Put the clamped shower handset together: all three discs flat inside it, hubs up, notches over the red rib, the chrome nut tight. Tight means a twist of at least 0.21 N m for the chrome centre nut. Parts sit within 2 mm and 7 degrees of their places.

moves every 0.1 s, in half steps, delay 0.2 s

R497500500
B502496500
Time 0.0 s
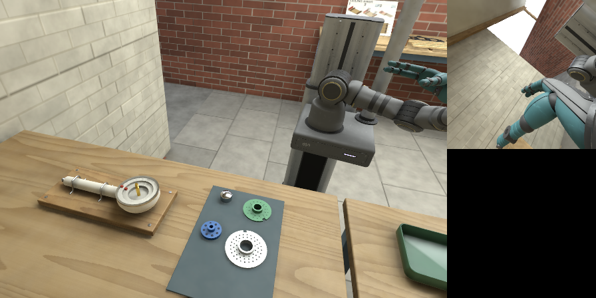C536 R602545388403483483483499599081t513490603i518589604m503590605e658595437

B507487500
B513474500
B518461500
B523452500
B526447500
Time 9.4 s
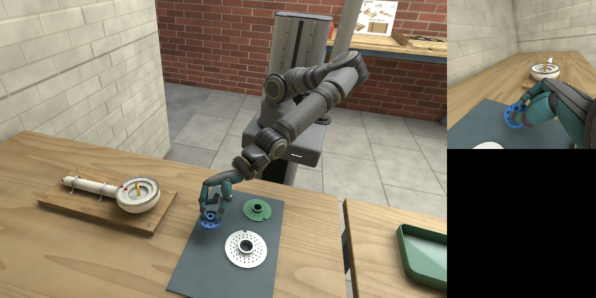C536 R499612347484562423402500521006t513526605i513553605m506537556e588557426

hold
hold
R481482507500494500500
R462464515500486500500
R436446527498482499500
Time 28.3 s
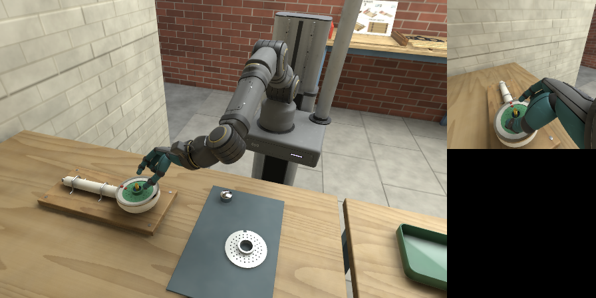C536 R462600361434564461449500586027t513512605i513566606m505537559e535550427

R601504467500486500500
R601508467500486500500m500500501
R602512468499486502500
R602514468499486502500
R601518467499484502500
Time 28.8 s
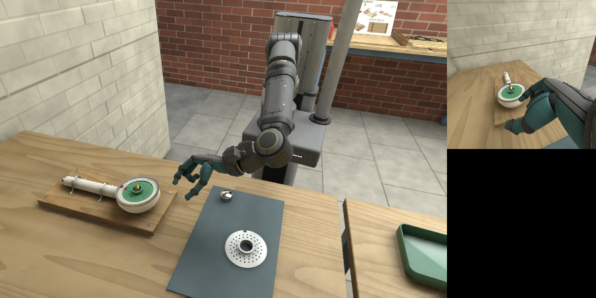C536 R485601353438563453440500580027t513512605i513566606m505536562e544546428

R598528467500484500500
R594536469500486500500
R586548473500486500500
R575554477499486502500
R558552484499486502500
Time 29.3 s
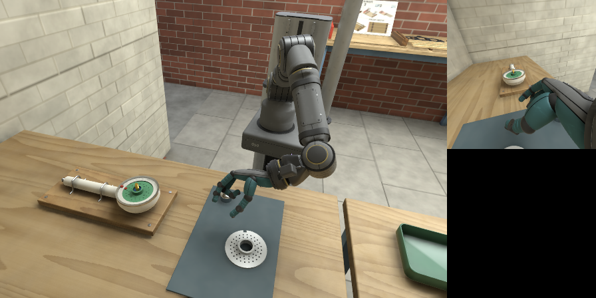C536 R509606346444562446431500572027t513512605i513566606m505537562e551547425

R542540488499488502500
R521524494498492499500
R508510496
R500502500
hold
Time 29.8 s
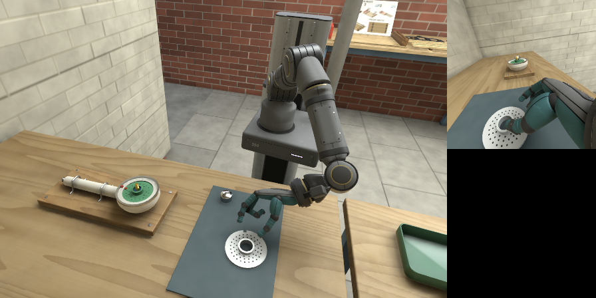C536 R522616342448561440424500565027t513512605i513566606m505537562e555551421

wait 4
R497498500
hold
hold
R494504492
R490508481
R486514473
R486516473
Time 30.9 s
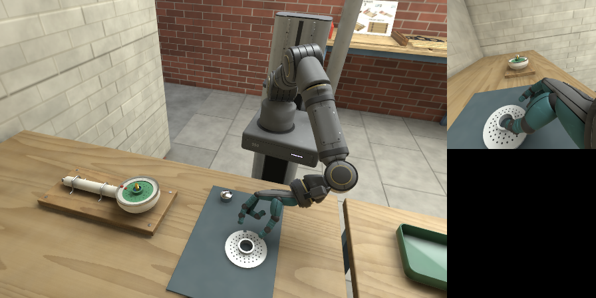C536 R522616341449561440424500565027t513512605i513566606m505537562e555551421

R488522480
R492526488
R495526493
R498520499500500500500
R500512500
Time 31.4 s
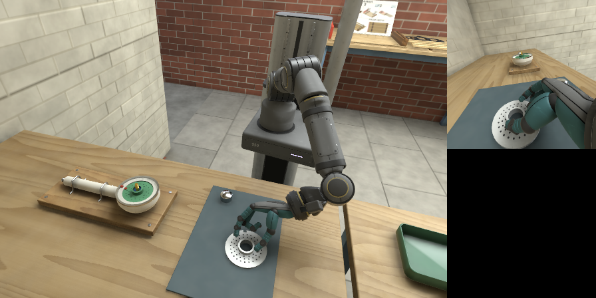C536 R519621336449561440424500565027t513512605i513566606m505537562e555558417

R499504502
hold
Rt499500500
hold
Rt499503500i499497500
Rt499505500i499495500
hold
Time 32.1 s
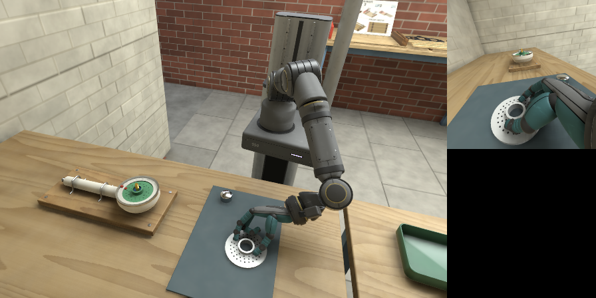C536 R519623336449561440424500565027t514512605i513566606m505537562e555559416

Rt499505500i500494500
Rt499500500i500494500
Ri500493500
Ri500493500
Rt500504499i500496499
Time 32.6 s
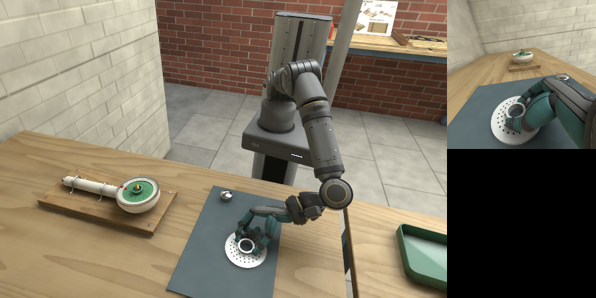C536 R519623336449561440424500565021t513514605i513560606m505537562e555559416

Rt500510498i501492497m500500499
Rt500516497i501488496m500500497
R498500499t500516497i501486496
R500490500m500500497
R500478500m500500497
R499460502t501512498i502488497
R496448502t501508499i502492499m500500497
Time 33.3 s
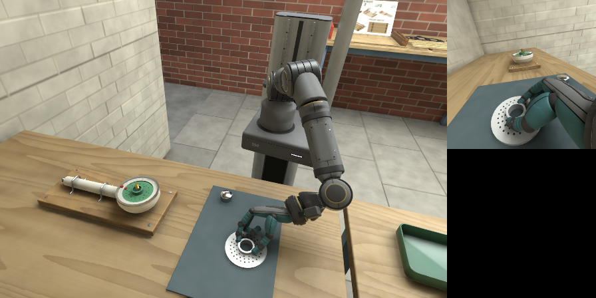C536 R519623336449561440424500565019t513516604i512558605m505537559e555559416

R489444504t501507499i501494499
R484446507m500500498
R484464507m500501498
hold
hold
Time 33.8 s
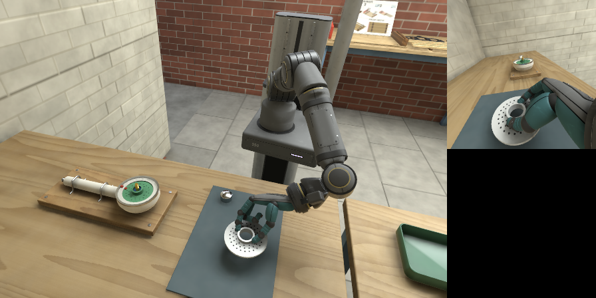C536 R518613336449561440424500565019t513516604i513559606m505537556e554554419

hold
R479484509499484502500
R456468518499468502500
R435452531499456502500i501492498
R424450535500454500500t500509499i501491498
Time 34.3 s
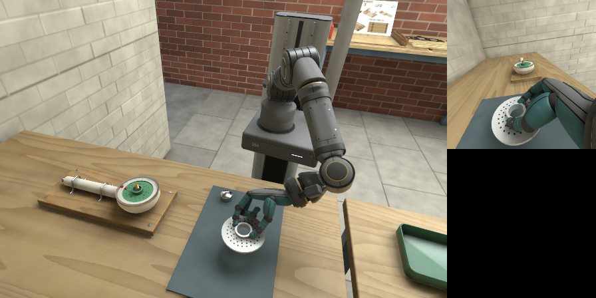C536 R516610337450561439422500563020t513516604i512559606m505538554e553551421

R418454538500454500500t501510498i502489497m500500499
R411462540500454500500t501512498i502488497
R408472541500454500500t501513498i502487497
R406482541500454500500t501515497i502486496
R407490539499454502500
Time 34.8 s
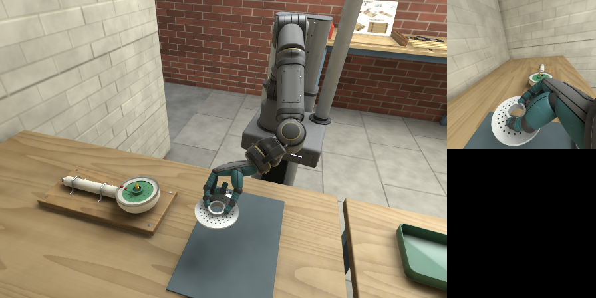C536 R500600343474560424405499532020t513516604i513558605m505538554e547535439

R410500539498454499500
R415508539501456498500
R419512537501460498500
R420512532501460498500
R419508531498460499500
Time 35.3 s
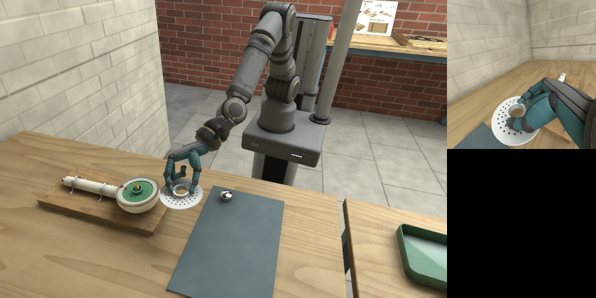C536 R481598352502560420400499497019t513516604i513558605m505538553e538531450

R413502532496458499500
R406496534493456499500
R406492534493456499500
R420492530493460499500
R442498522494468500500
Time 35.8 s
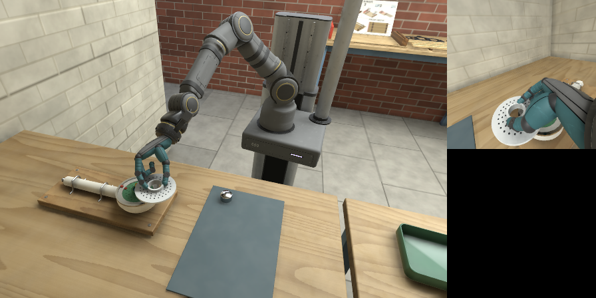C536 R464602360528561426406500465019t513516604i513558605m505538553e509545469

R470500511496480499500
Rt502511498i501489498m500500499
Rt501507499i500494499
Rm500500501
R500500500
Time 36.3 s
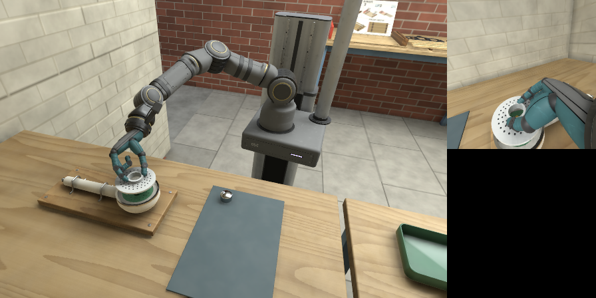C536 R453601364544559432416499445019t513516604i513558605m505538553e496566477

hold
R500502497
R500504494500502500500
R501508496
R501510498
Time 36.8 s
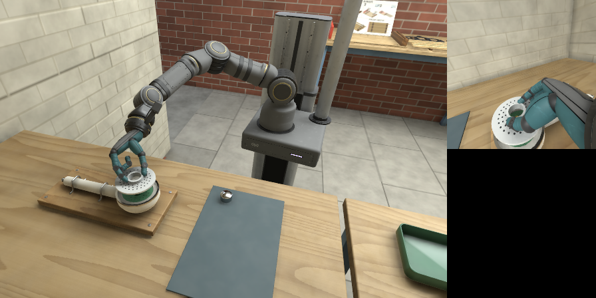C536 R453602364544559432416499445020t513516604i512559605m505538554e496566477

R500512500
R500512500
R500512500
R501512498
R498510499
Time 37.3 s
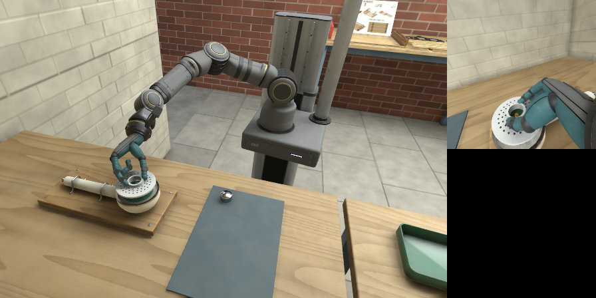C536 R453604364543559432416499446020t513516604i512559605m505538554e496567477

R498510499
R500512500
R500512500
R500512500
R500512500
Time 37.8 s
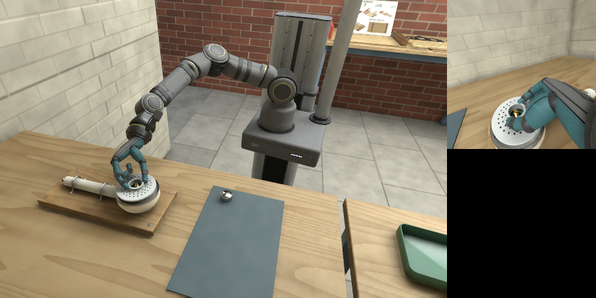C536 R453607364543559432416499446020t513516604i512559605m505538554e495568476

R501512498
R501510498
Rt500507499m500500501
R500500500t500509499i501491498
Ri501490498m500500499
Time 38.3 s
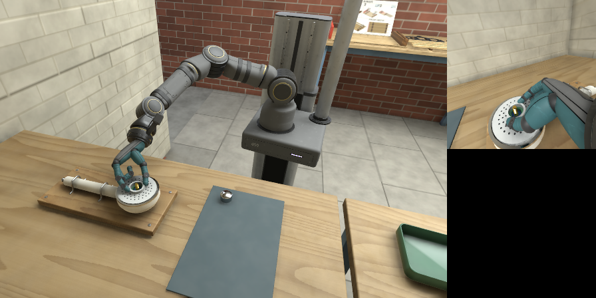C536 R453609364543559431416499446020t513516604i513559605m505538554e495570476

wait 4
Rt501507499i501493499
R501498498
R501498498500498500500m500500501
hold
R501502498
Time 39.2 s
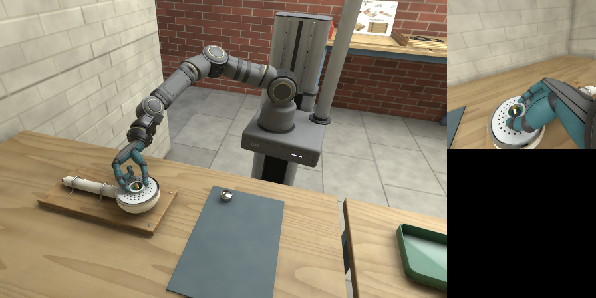C536 R453609364543559432416499446020t513515605i513559606m505538553e495570477

R501506498
hold
R500504500
hold
hold
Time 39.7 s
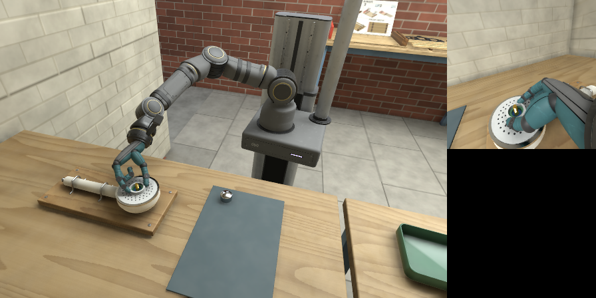C536 R453610364544559432416499445020t513515605i513559606m505538554e495570476

Rt500503499i500496499
R501500498t499500500i499500500
R501498498t500499500i500501500
R501496498t500498500i500502500
R500486500t500498500i500502500
R501470498502500501500t500497500i500503500
R510452501514498509500t500494500i500509500m500499503
R524442502526494516500t500496500m500500505
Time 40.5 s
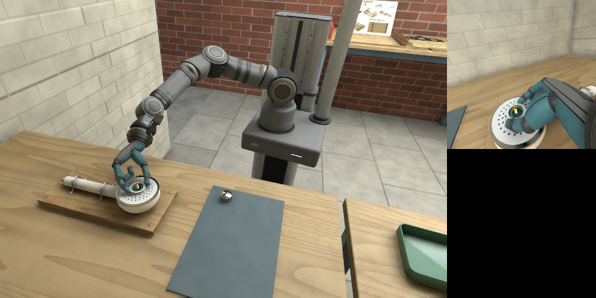C536 R453608364544559432416499445024t513513605i513561606m505538554e495570476

R557452506535492524500t500498500i500505499m500500505
R588472514536490525500m500500505
R608492518538490527500
R614502520536490525500m500499503
R614510520536490525500
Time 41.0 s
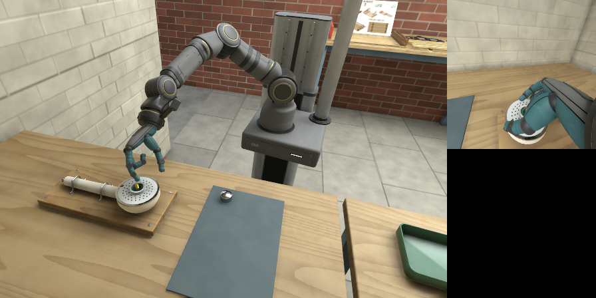C536 R464600366537577448419499441031t513509605i513568605m505537560e503552474

R614514520535490527500t500501500
R611524520536490528500
R607534519536490528500
R594548516535492530500
R581556513534492528500e561484462
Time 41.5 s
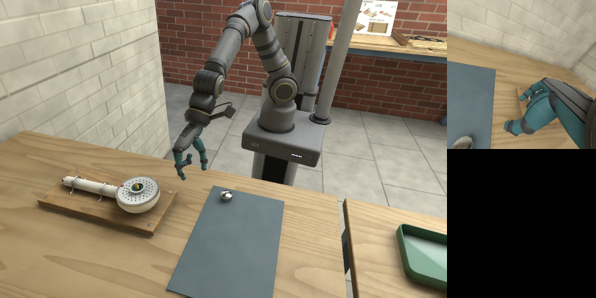C536 R490604371521594475424499435030t513510605i513568605m505536562e526531469

R560552509531492526500
R540542505526492522500
R523526501516496516500
hold
hold
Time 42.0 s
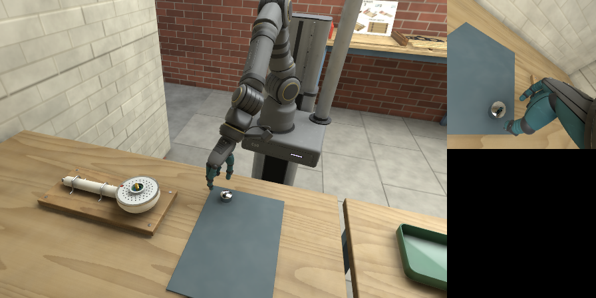C536 R504615375502600498428500430030t513510605i513568605m505536562e540527461

hold
hold
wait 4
R509510489
R518520481
R520532480
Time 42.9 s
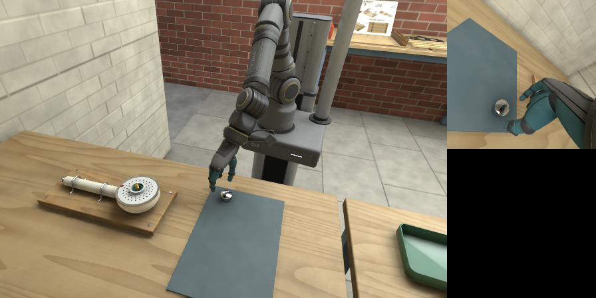C536 R505616375500600500428500430030t513510605i513568605m505536562e540528459

R512534486
R505530494
R501522498
R500514500
hold
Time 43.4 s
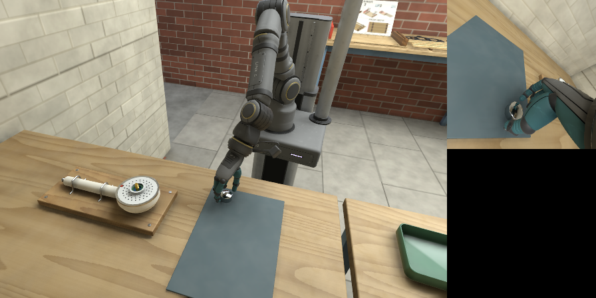C536 R508622372500600500428500430030t513510605i513568605m505536562e537530455

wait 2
Rt499503500i500497500
Rt499505500i500495500
Ri500495500
Rt500505500i500495500
Rt500504500i500496500
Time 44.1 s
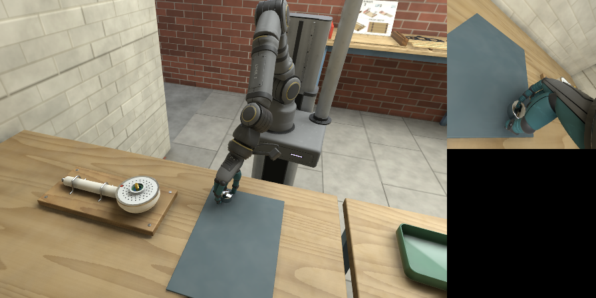C536 R508624372500600500428500430025t512513605i513565605m505536562e537530454

Rt500504500i500496500
Rt500504500i500496500
Rt500504500i500496500
Rt500505500i500496500
Rt500501500i500499500
Rt501506499i501495499m500500499
Rt501511497i501490497m500500497
R498498499t501514496i502487496
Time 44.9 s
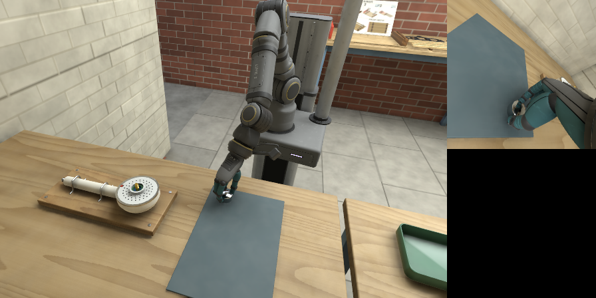C536 R508624372500600500428500430016t513519605i513559605m505536562e537530454

R498488499m500500497
R498476499t501514497i502487497m500500497
R499460502
R497448500m500500497
R490444499501498498500
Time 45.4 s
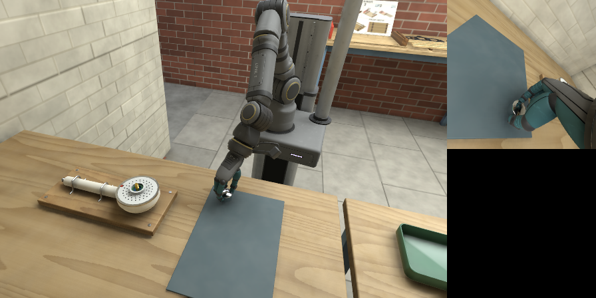C536 R508622371500600500428500430014t513521604i513558605m506536559e537530455

R483448496
R484466497t501513497m500500498
hold
hold
Rm500501498
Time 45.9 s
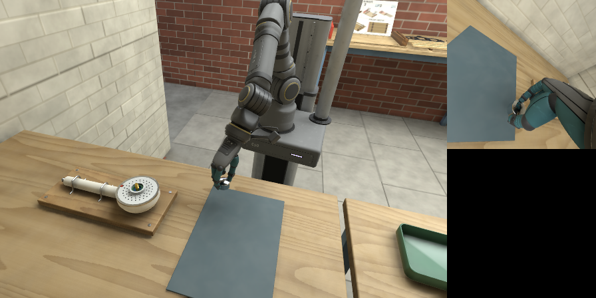C536 R506611371500600500429500430014t513521604i513558605m506536556e540528459

hold
R494496500
R479482498500492500500
R460466495500484500500
R440452491500480500500
R425446489500478500500e450514516
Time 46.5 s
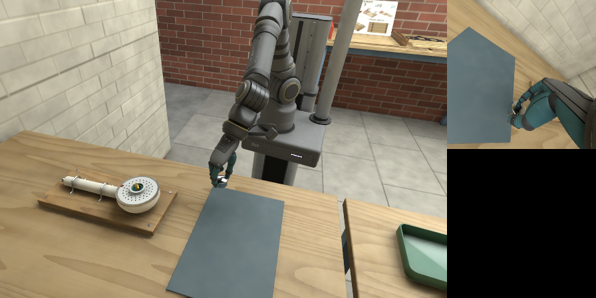C536 R504609371500600500431500428014t513521604i513558605m506537553e539528459

R414452485500478500500
R405466485497476500500
R401482484497476500500
R398496485500478500500
R398504485500478500500
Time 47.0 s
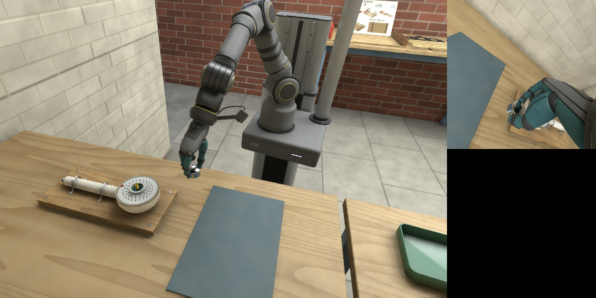C536 R486599368500600500445500417014t513521604i513558605m506537553e528532462

R398510485500478500500
R401512487499478502500
R408514485499478502500
R428512489499480502500
R448510493499482502500
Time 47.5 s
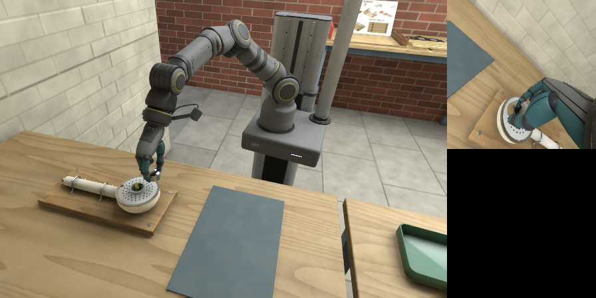C536 R463600365501600500460501408014t513521604i513558605m506537553e510546458

R471504497
Rt502513497
hold
hold
hold
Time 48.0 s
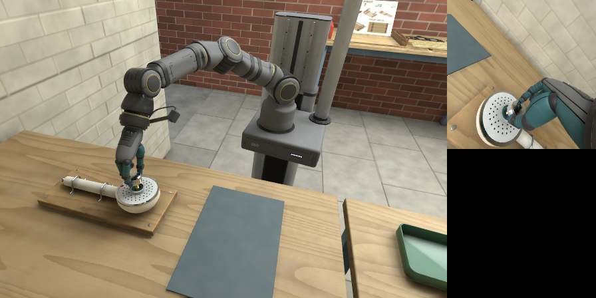C536 R454602363500600500469500405014t513521604i513558605m506537553e504557453

R501502498
R501504498
R501506498
R501510498
R500512500
R500512500
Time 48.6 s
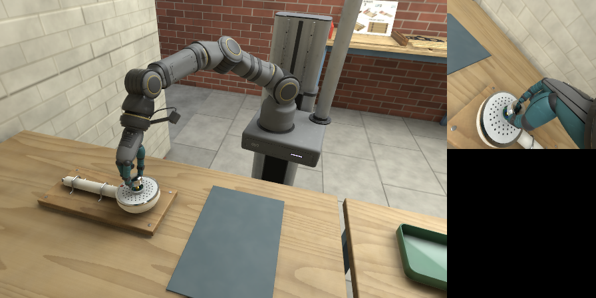C536 R454603363500600500469500405014t513521605i513558605m506537553e504557453

R500512500
R500510500500502500500
R500508500500512500500
R500502500500526500500
R500502500500534500500
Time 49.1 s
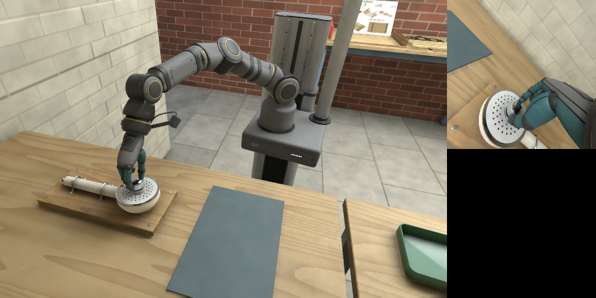C536 R454606363500600500469500405014t513521605i513558605m506537553e504558453

R500502500500538500500e517476496
R498502499500538500500
R498502499500538500500
R501502498500538500500
R500502500500538500500t504514497
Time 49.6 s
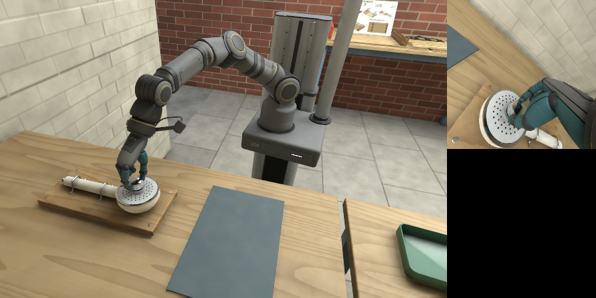C536 R454606363500600500447500415014t512521605i514558605m506537553e507553453

R500502500500538500500
R500502500500536500500
R501500498500524500500
hold
hold
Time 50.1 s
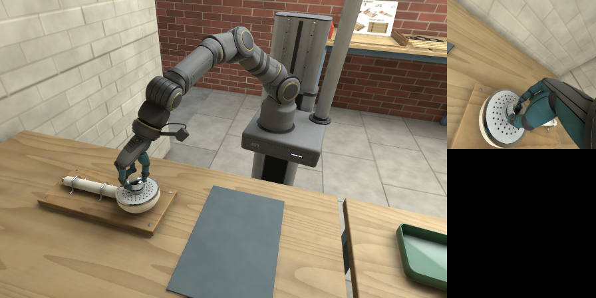C536 R454606363500600499425499434014t513521605i514558605m506537553e513548449

hold
Rt502510498i501490498
Rt501503499i500497499
Rt500499500i500501500
Rt500499500i500501500
Rt500498500i500502500
Rt500498500i500502500
Rt500493500i500506500m500500501
Rt500489500i500511500m500499505
Ri500509500m500498506
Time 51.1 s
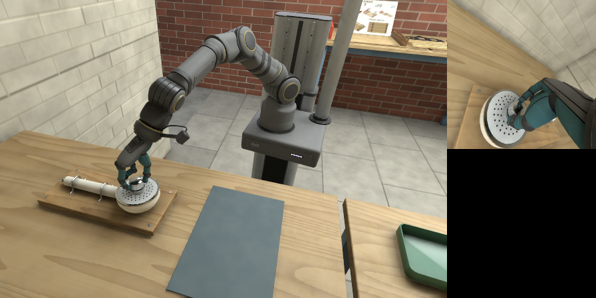C536 R454606363500600499422499438018t513518605i513561605m506537553e514548448

Rt500494500m500499506
Rm500500505
hold
R500500500500496500500
R500502500501474498500m500501501
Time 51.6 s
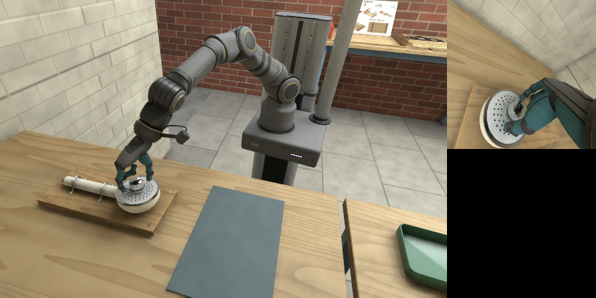C536 R454606363500600499422499438033t513508605i513570605m506536560e514548448

R500502500503448500500
R497500500500430500500
R497498500500424500500
R497498500498422499500
R499498502500424500500
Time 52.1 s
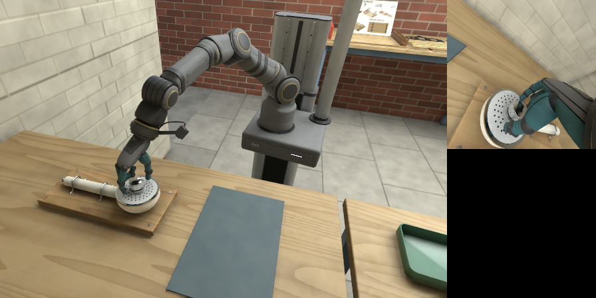C536 R454606363500600501440501420033t513508605i513571605m506537562e509551451

R498496509499432502500
R498494514499446502500
R500496513498468499500
hold
hold
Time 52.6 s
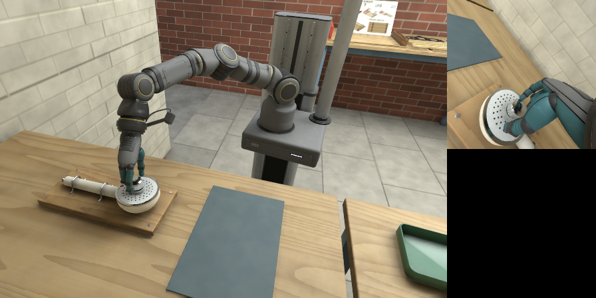C536 R454605364499600500491500400033t513508605i513571605m506537562e502563452

hold
R499498510502500501500
R496498520
R490498528
R484498528
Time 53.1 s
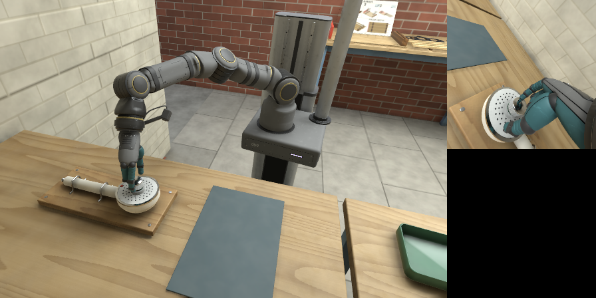C536 R454605365500600500497500400033t513508605i513571605m506537562e501564452

R481498529i499495500
R483498530i499491501
R491500529i500487501
R504500527i502486501e493494530
R513500519i503486501
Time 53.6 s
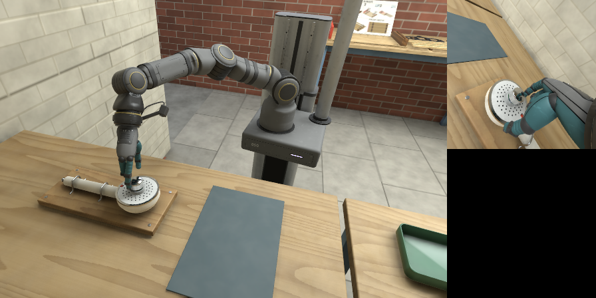C536 R451605370500600500497500400038t513508605i511580604m506537562e500563456

R522498511i503491500
R527498499
R529500490i501501500
R528502485i501505501
R525502479i501508501
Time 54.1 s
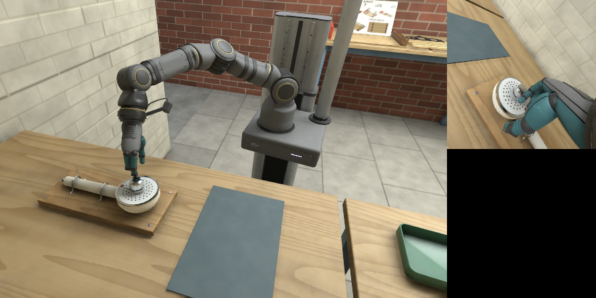C536 R453605375499600500496500400029t513508605i513561605m506537562e500560462

R518502473i500511501
R509504471i500514500
R496502473i499516500
R485502480i498517500
R478502489i498513499
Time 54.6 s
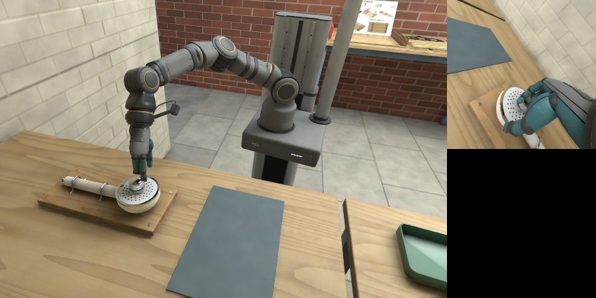C536 R458605371500600500497500400028t513508605i515560605m506537562e501559461

R473500498i498506499
R472500508i498501499
R473500514i498497500
R476500522i498494501
R482500524i499491501
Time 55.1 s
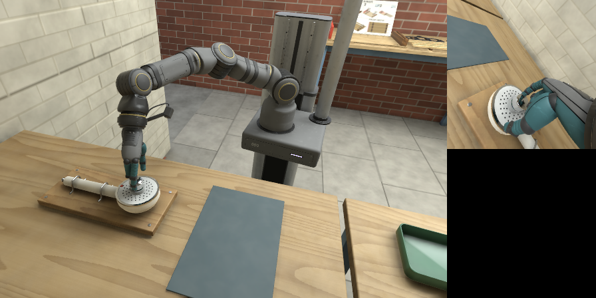C536 R454605368500600500497500400038t513508605i513581604m506537562e501563456

R492500525i501488501
R503500524i502487501
R514498517i503487501
R522498511i503489501
R530500499
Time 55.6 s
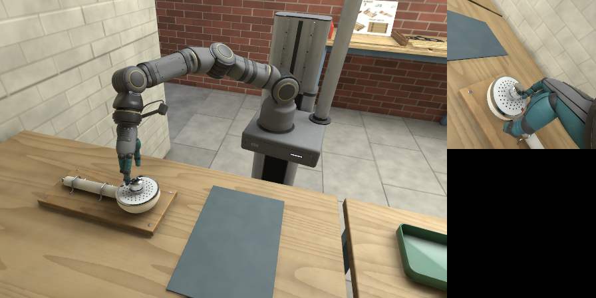C536 R450605373499600500496500400036t513508605i510576604m506537562e500563459

R531502492i502499501
R533502483i502503501
R528502476i502507501
R522502471i501511501
R512502471i500514500
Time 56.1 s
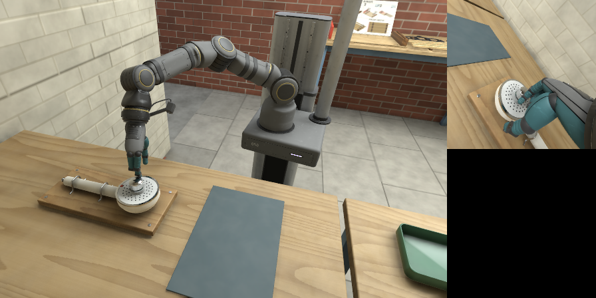C536 R455605374499600500496500400028t513508605i513559605m506537562e500559463

R499502473i499516500
R487502478i499517499
R478502489i499513499
R473500498
R472500508i498502500
